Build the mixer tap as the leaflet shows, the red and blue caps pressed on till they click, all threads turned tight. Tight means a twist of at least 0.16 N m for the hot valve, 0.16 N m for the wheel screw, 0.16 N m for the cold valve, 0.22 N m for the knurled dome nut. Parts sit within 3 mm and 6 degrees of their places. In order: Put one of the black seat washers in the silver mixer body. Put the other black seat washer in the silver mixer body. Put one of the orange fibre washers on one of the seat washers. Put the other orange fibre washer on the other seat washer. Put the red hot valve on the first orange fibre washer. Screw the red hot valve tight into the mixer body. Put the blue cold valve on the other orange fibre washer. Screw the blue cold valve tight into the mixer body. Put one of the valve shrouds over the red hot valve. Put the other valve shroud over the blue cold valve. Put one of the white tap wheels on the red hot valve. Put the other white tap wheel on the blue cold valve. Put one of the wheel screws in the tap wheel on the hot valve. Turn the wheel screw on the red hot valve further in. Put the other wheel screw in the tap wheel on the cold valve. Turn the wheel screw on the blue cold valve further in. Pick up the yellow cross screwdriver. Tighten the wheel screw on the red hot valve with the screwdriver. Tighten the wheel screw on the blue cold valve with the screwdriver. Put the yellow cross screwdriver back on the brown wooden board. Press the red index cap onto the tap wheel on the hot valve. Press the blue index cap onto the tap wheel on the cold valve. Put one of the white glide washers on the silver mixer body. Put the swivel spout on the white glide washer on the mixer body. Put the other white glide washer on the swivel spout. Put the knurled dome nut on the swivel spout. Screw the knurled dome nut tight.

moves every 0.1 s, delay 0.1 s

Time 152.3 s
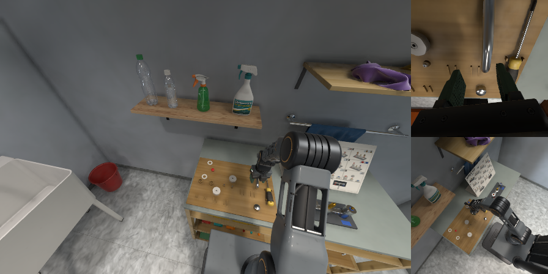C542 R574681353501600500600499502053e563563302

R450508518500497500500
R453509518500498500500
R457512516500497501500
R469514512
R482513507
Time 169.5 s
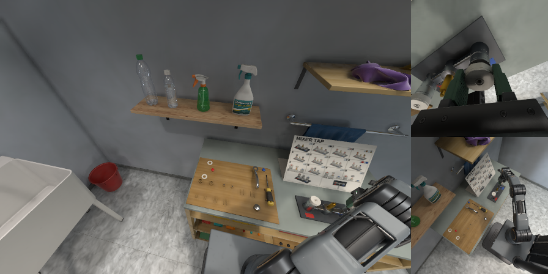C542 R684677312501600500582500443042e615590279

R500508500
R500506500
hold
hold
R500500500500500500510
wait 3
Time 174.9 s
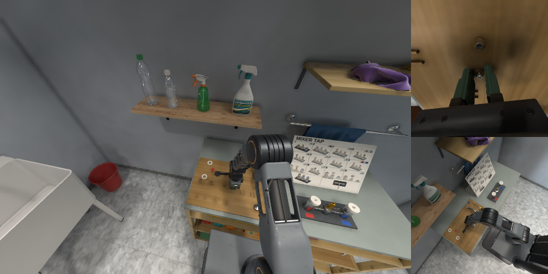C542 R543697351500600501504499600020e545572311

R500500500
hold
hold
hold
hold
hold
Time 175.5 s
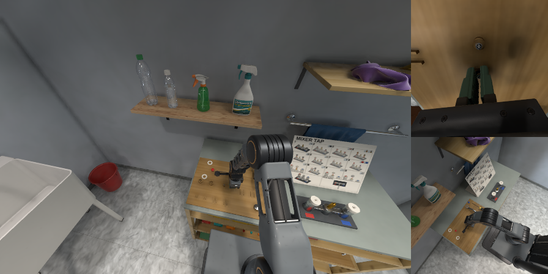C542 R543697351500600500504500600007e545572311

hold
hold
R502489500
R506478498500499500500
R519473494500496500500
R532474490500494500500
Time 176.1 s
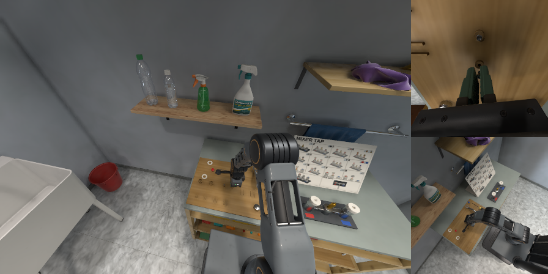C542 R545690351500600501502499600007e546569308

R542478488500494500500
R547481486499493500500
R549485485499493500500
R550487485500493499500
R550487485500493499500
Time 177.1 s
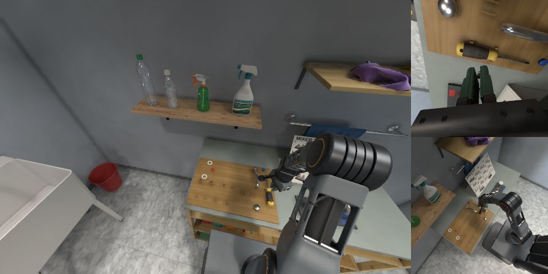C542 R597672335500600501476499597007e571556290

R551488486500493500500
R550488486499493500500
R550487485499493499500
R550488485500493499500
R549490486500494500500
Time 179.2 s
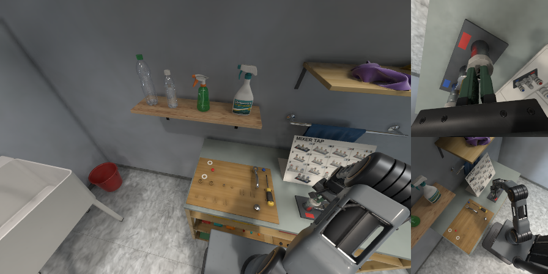C542 R643673321500600500455500589007e595565283

R500505500
hold
hold
R500501500500522500500
R500501500500543500500
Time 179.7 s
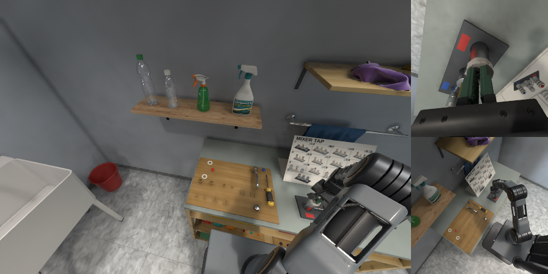C542 R643675321500600500455500589007e595566284

R501501500500551500500
R501501500500552500500
R501501500500552500500
R501501500500552500500
R501501500499552500500
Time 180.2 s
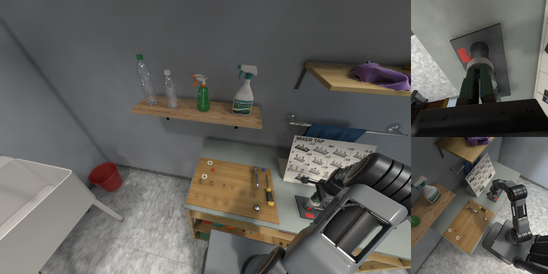C542 R643675321500600501542499591007e595566284

R501501500499553500500
R500501500500553500500
R500501500500552500500
R500501500500552500500
R500501500500552500500
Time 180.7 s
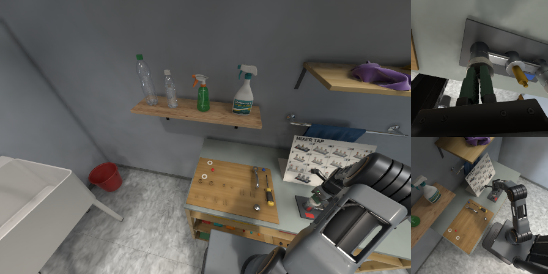C542 R643675321500600500599500515007e595566284

R500501500500552500500
R500501500500551500500
R500501500500551500500
R500501500500552500500
R500501500500552500500
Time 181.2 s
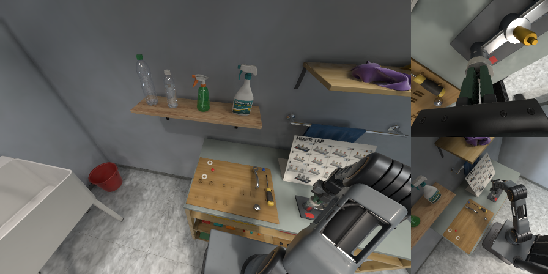C542 R643675321500600500568500427007e595566284

R500501500500551500500
R500501500500551500500
R500501500500552500500
R500501500500552500500
R500501500500551500500
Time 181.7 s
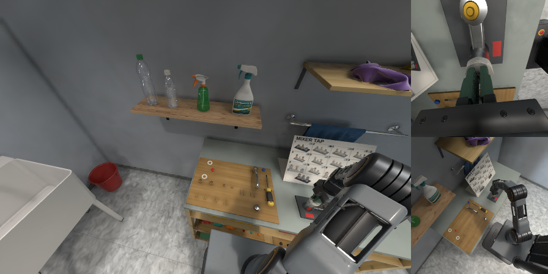C542 R643675321500600501477501403007e595566284

R500501500500551500500
R500501500500552500500
R500501500500552500500
R500501500500551500500
R500501500499551500500
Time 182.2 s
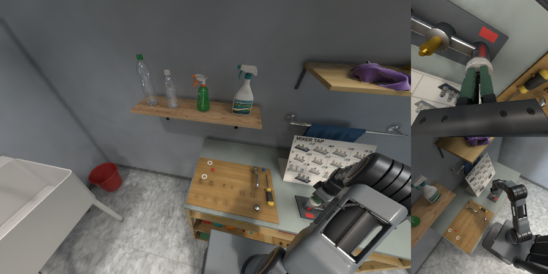C542 R643675321501600501410501456007e595566284

R500501500499552500500
R500501500500552500500
R500501500500548500510
R500501500500529500507
R500501500500510500500
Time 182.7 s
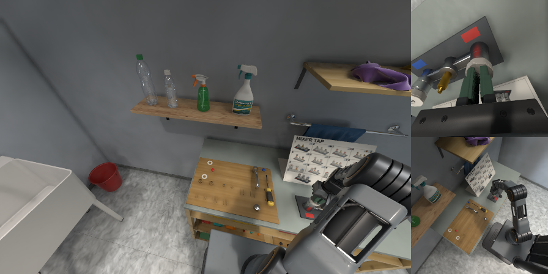C542 R643675321501600500417500556007e595566284

hold
R501501500500496500500
R500500500500477500500
R500500500500457500500
R500499500500448500500
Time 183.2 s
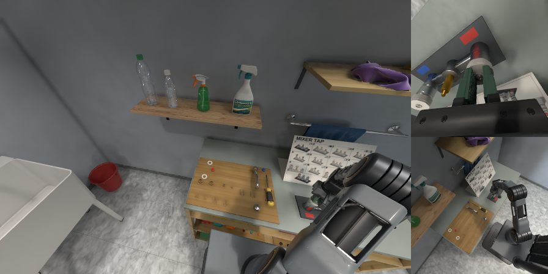C542 R643676321501600500414500552014e595566284

R500499500500446500500
R500500500500446501500
R500500500500446501500
R500500500500446500500
R500500500501446500500
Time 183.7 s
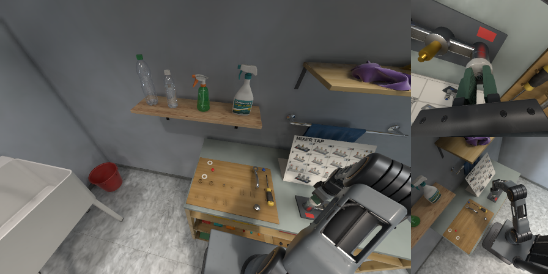C542 R643676321500600500411500455014e595566284

R500500500501446500500
R500500500500445500500
R500500500500446500500
R500500500500446500500
R500500500500446500500
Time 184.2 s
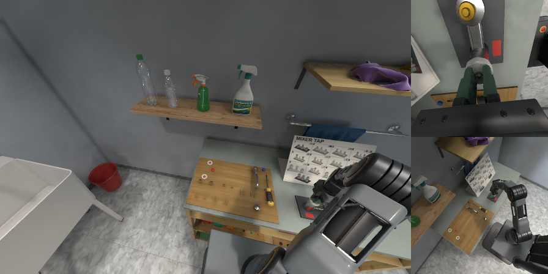C542 R643676321500600500492500400014e595566284

R500499500500446500500
R500499500500446500500
R500500500500446500500
R500500500500446500500
R500500500500446500500
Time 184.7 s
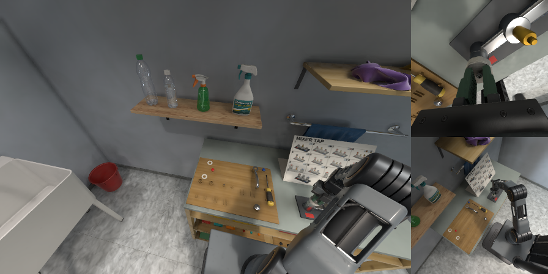C542 R643676321500600500581500441014e595566284

R500500500500446500500
R500500500500446500500
R500500500500446500500
R500500500500446500500
R500500500500445500500
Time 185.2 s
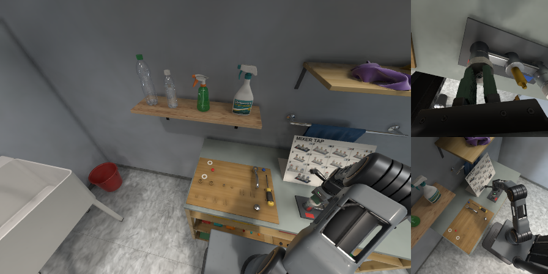C542 R643676321500600500592500539014e595566284

R500500500500446500500
R500500500500446500500
R500500500501446500500
R500499500501446500500
R500499500500449500486
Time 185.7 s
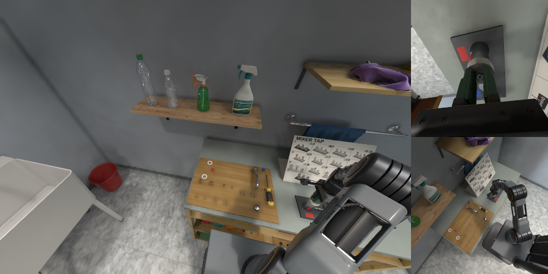C542 R643676321501600500514499599014e595566284

R500500500500466500500
R500500500500484500500
R500500500
hold
hold
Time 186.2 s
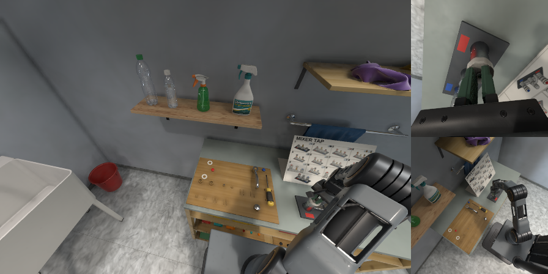C542 R643675321500600501462500592008e595566284

hold
hold
hold
R500500500500523500500
R500500500500546500500
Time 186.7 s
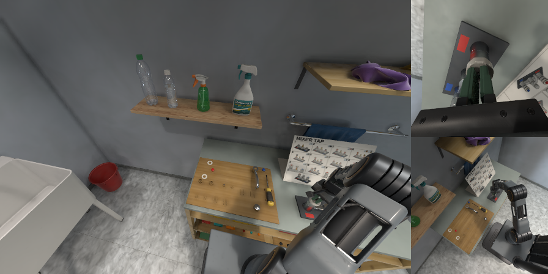C542 R643675321501600501462500593007e595566284

R500500500500554500500
R500501500500554500500
R500501500500554500500
R500501500500554501500
R500501500500555501500
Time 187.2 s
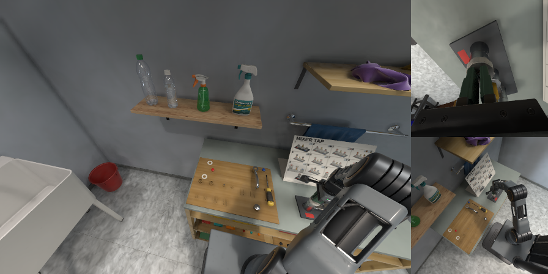C542 R643675321501600501554499584007e595566284

R500501500499555500500
R500501500499554500500
R500501500500554500500
R500501500500555500500
R500501500500555500500
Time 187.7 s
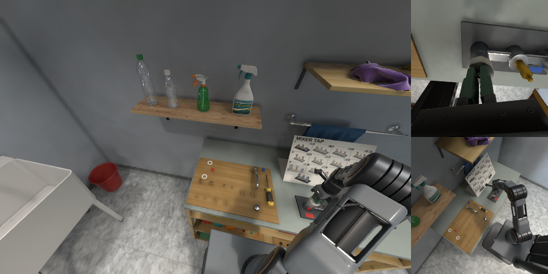C542 R643675321500600500600500508007e595566284

R500501500500555500500
R501501500500555500500
R501501500500554500500
R501501500500554500500
R501501500500555500500
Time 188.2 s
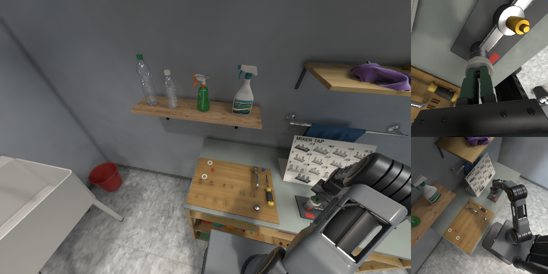C542 R643675321501600500549500413007e595566284

R501501500500554500500
R501501500500554500500
R501501500500555500500
R501501500500555500500
R501501500500555500500
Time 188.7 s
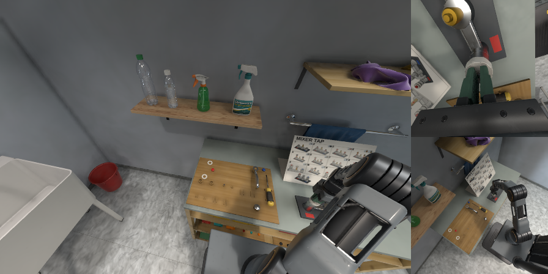C542 R643675321500600500450500414007e595566284

R501501500500554500500
R501501500500555500500
R501501500500555500500
R500501499500554500500
R500501499500554499500
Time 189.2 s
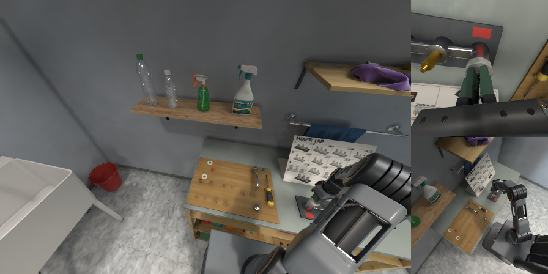C542 R643675321500600500400500499007e596566284

R500501499499551500500
R500501499500532500500
R500501499500511500500
hold
hold
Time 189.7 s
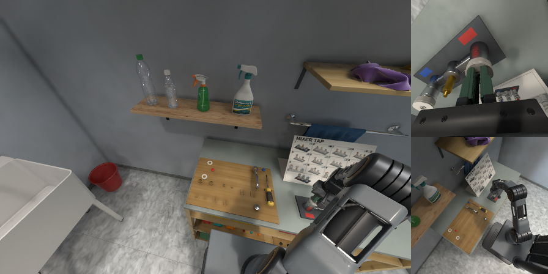C542 R643675321500600501423500563007e595566284

R500501500500500500510
R500501500500500500507
hold
hold
hold
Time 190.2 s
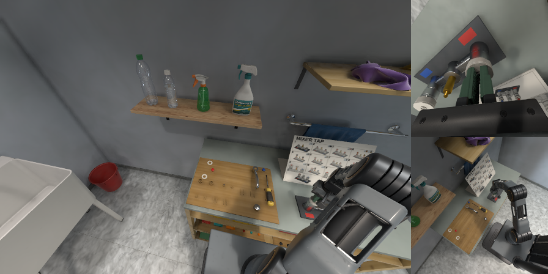C542 R643675321500600501423499564007e595566284

hold
R498495500500497500506
R493487502500492500500
R481485505500486500500
R466490509500479500500
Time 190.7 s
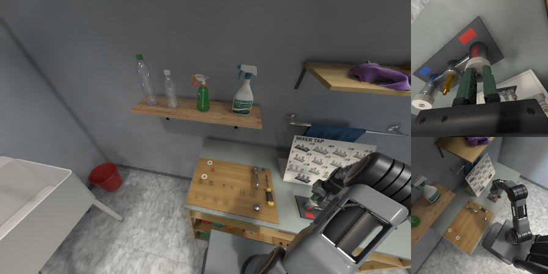C542 R641673321500600501420500559014e594564283

R456497513500474500500
R452502514500472500500
R451505514500471500500
R450507514500471500500
R450508514500471500500
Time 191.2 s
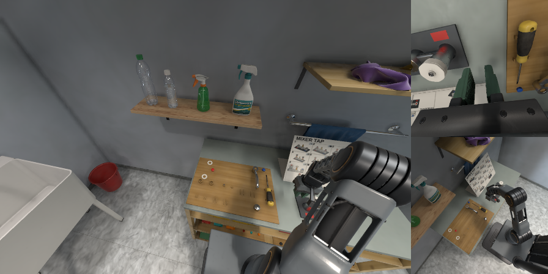C542 R621671327500600501402500521020e582558286

R451508514500471501500
R451509514500471501500
R451509514500471500500
R450509514500471500500
R451508514500471501500
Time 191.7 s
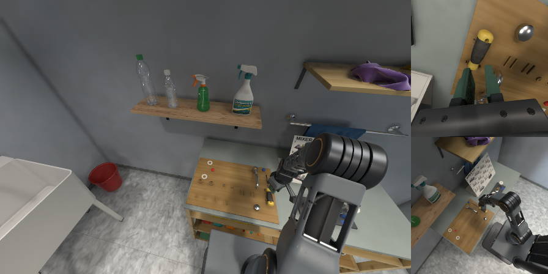C542 R591676336501600500408501461020e570557292

R451508514500471501500
R451508514500472501500
R451508514500472501500
R451509515500471501500
R451509515500471500500
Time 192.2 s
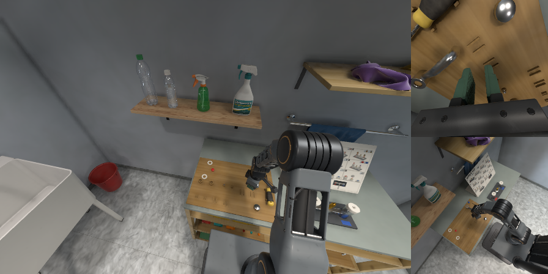C542 R564681344500600500442500419020e557559299

R450509515500471500500
R452510515501472501500
R455512513500473501500
R464514511500477501500
R476515508500483501500
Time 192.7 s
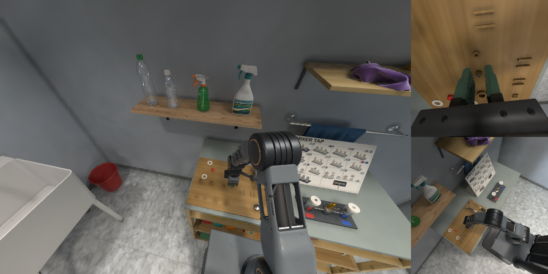C542 R540686351501600500487500401020e542565305

R488512504500490501500
hold
hold
hold
R501507502
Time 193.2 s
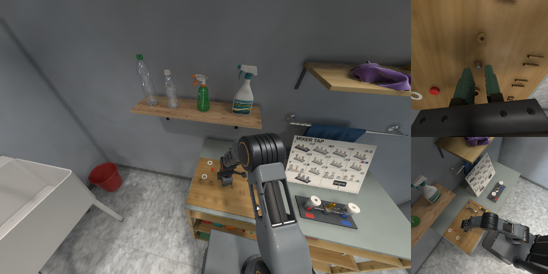C542 R531691353500600500509500400020e538570308

R501513502
R501514502
R500511501
R500506500
hold
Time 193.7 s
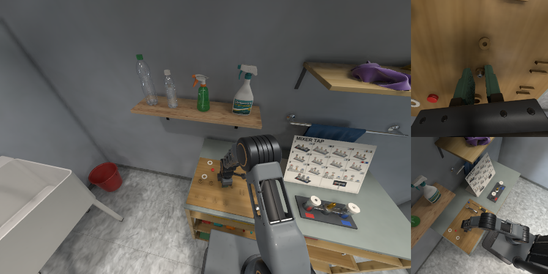C542 R531696354500600500509500400020e538574311

hold
R500499500501500500480
hold
hold
hold
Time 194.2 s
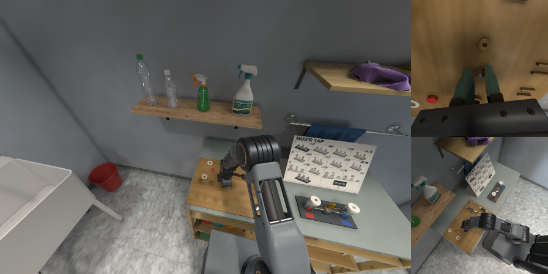C542 R531697354500600501509501400020e538574311

hold
hold
hold
hold
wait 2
R502490500500497500500
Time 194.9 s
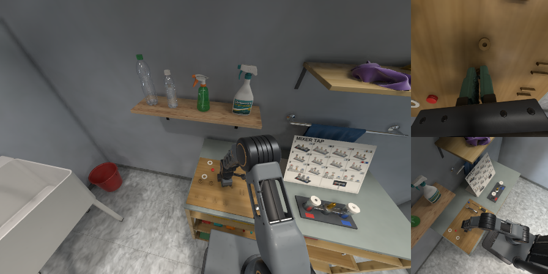C542 R531697354500600501509501400007e538574311

R505479499500493500500
R518475495500485500500
R532477491499477500500
R543481488499473500500
R547485487500471499500
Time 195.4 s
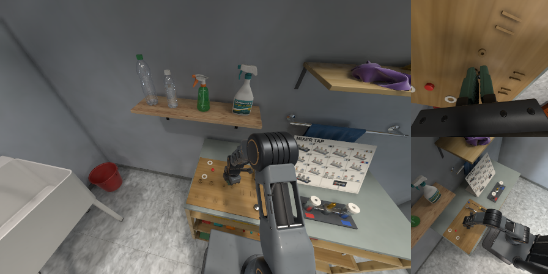C542 R541686351499600501536501407007e543566306

R549489487500470499500
R549491487500470500500
R550492486500470500500
R550492487500470499500
R550492487500470499500
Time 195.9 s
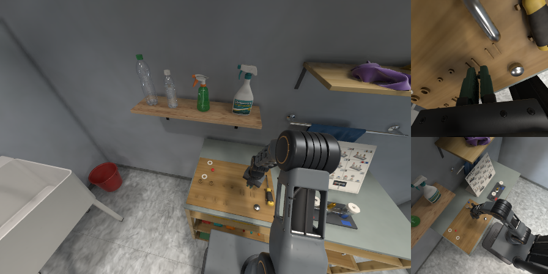C542 R568680344499600501580501440007e558559299

R550492487500470499500
R550492487499470500500
R550491487499470500500
R550491487500470499500
R550492487501470499500
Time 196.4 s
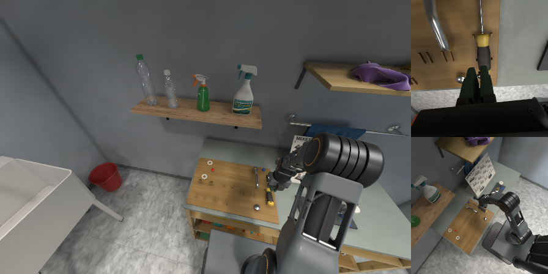C542 R595676336499600500600501493007e571557292

R550492488500469499500
R550492488500469499500
R550492487500470500500
R550492487500470500500
R550492487500470499500
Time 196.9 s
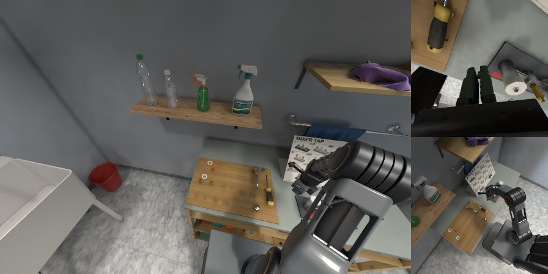C542 R623671329499600501588500548007e583558286

R550492487500470499500
R550492487500470499500
R550492487500470499500
R550492487500470500500
R549492487500470500500
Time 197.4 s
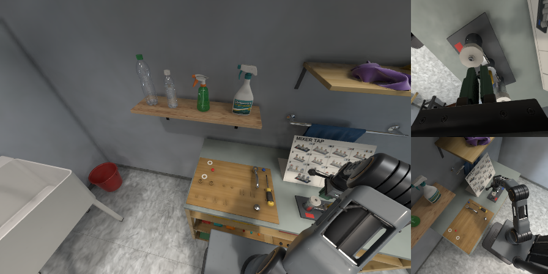C542 R650666321500600501548499588007e595564282

R550492487500470499500
R550493487500470499500
R547495488500471499500
R543499489500474499500
R532504492500480500500
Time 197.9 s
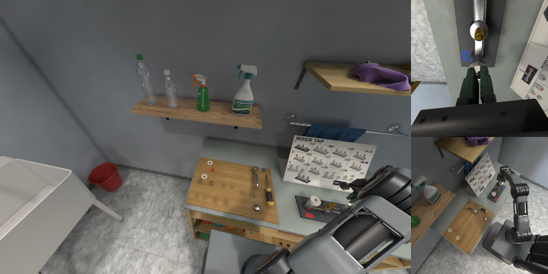C542 R676663314500600500494500600007e607575279

R520508495500486500500
R509506498501492499500
hold
R500500500500500500500
hold
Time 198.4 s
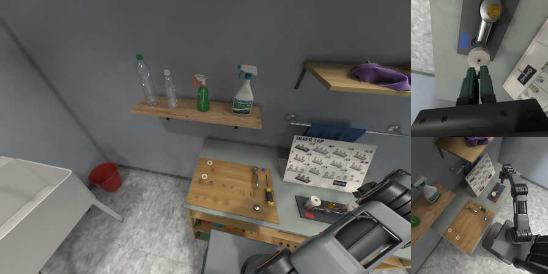C542 R684665312501600501476499597007e613584278

hold
R499508500
R499515499
R499516499
R500512500
